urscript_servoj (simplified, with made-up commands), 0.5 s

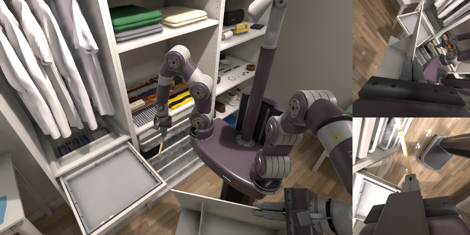R joints 60 3 27 136 -8 14 84, 163 -383 135, -2 -3 -100, -69 73 0, 5. L joints 50 -3 18 89 -139 -104 -89, 328 284 462, 23 -72 -65, -70 -59 41, 7. Torso joints 800. Base. Camera 628 361 959, -47 -62 -63, -78 62 -4
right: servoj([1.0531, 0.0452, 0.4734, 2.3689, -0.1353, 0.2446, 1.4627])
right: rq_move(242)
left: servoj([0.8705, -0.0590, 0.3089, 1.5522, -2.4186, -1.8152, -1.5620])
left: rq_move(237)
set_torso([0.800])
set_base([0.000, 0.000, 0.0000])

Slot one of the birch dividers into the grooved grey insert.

right: servoj([0.5495, 0.2728, 0.4484, 2.0956, -0.0269, 0.3225, 1.5398])
right: rq_move(254)
left: servoj([0.8717, -0.0569, 0.3080, 1.5504, -2.4174, -1.8197, -1.5606])
left: rq_move(255)
